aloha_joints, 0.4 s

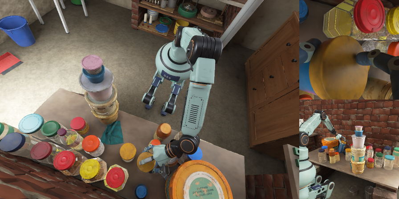R joints -17 44 76 117 -46 -12, 677 52 266, 45 -49 -75, -38 -86 33, 63, tips 0 -50 146, 13 12 142, -42 27 147. Torso joints 65. Base. Camera 765 11 977, -51 -8 -86, -37 92 13
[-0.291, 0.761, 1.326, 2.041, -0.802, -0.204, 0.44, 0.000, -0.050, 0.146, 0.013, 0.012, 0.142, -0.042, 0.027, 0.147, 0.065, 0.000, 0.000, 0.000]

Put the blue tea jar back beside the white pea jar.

[-0.268, 0.863, 1.346, 1.949, -0.772, -0.031, 0.33, -0.001, -0.025, 0.141, 0.013, 0.012, 0.143, -0.015, -0.006, 0.133, 0.065, 0.000, 0.000, 0.000]
